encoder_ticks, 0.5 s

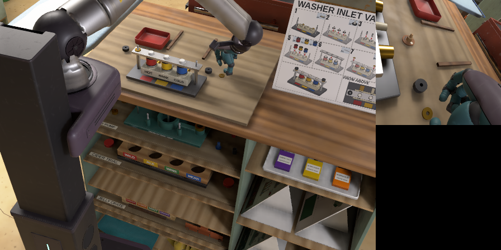R joints 25 77 -24 65 -101 -58 55, 580 -270 919, 0 0 -100, 77 63 0, 16, tips 18 25 106, 17 68 108, 7 43 74, -10 41 66, -21 39 60. Torso joints 882. Base. Camera -692 -507 1856, 70 20 -68, 29 -96 3
2338,2922,1777,2792,896,1385,2668,16,18,25,106,17,68,108,7,43,74,-10,41,66,-21,39,60,882,0,0,2048

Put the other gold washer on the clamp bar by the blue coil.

2344,2961,1785,2767,909,1398,2655,15,17,26,107,17,68,108,7,43,74,-10,41,66,-21,39,60,882,0,0,2048
